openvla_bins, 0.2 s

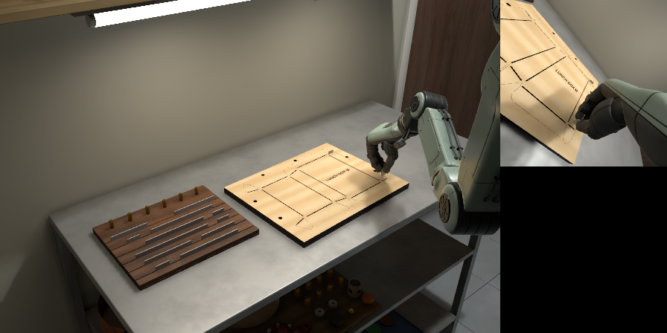R 380 0 1457, 17 78 60, -64 -37 67, 0, tips 20 48 148, 30 65 149, 9 64 150, -14 52 68. Camera 798, -1 -86 -50

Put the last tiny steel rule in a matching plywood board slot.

128 130 130 118 133 121 0 128 128 128 128 128 128 128 128 128 128 128 128
